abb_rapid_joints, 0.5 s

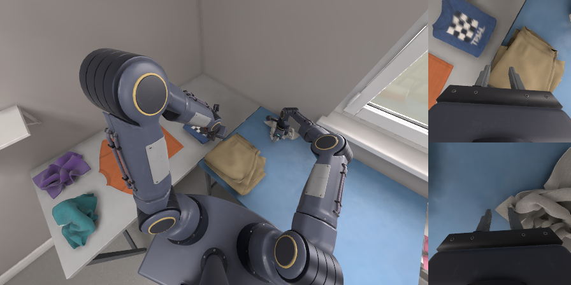R joints 8 79 24 42 -49 66 -62, 673 -179 804, 4 0 -100, 99 -16 4, 37. L joints -42 28 -35 121 -25 18 32, 454 150 971, 38 0 -93, -1 -100 0, 41. Torso joints 554. Base. Camera 41 22 1555, 53 18 -83, 32 -95 0
T_ROB_R: MoveAbsJ [8.3,79.2,23.8,41.6,-48.9,65.6,-62.2], vmax, fine, tool0;
T_ROB_R: g_MoveTo 36.6;
T_ROB_L: MoveAbsJ [-42.1,28.0,-34.7,121.2,-25.1,18.2,31.6], vmax, fine, tool0;
T_ROB_L: g_MoveTo 41.1;
Set_torso [553.6];
Set_base [0.0,0.0,0.0];

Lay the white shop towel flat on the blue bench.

T_ROB_R: MoveAbsJ [8.5,80.3,23.1,41.7,-49.5,63.7,-62.1], vmax, fine, tool0;
T_ROB_L: MoveAbsJ [-42.0,28.1,-34.6,121.2,-25.1,18.3,31.6], vmax, fine, tool0;
Set_base [0.3,0.1,0.0];
